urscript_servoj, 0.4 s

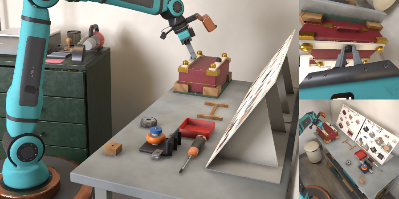R joints -74 6 98 -16 52 36, 317 703 936, 32 33 -89, -71 70 0, 20. Camera 1404 -650 1329, -67 67 -33, 70 71 1
servoj([-1.2862, 0.1096, 1.7054, -0.2769, 0.9149, 0.6223])
rq_move(208)

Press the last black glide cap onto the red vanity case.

servoj([-1.2865, 0.1134, 1.7152, -0.2811, 0.9068, 0.6260])
rq_move(255)
